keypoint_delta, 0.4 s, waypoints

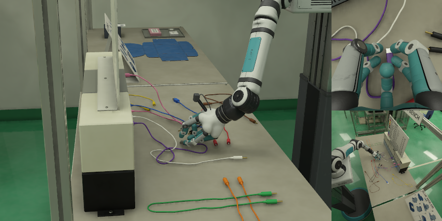R 79 687 1576, -70 65 30, 72 61 33, 26, tips 0 -25 147, 23 -7 147, 10 14 146, 13 -17 93, -20 -6 146. Base. Camera 716, 0 35 94, 100 0 0

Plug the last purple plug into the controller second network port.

R513513511489494480503508494t500500500i500500500m501520504r500500500l499500500 B500500500
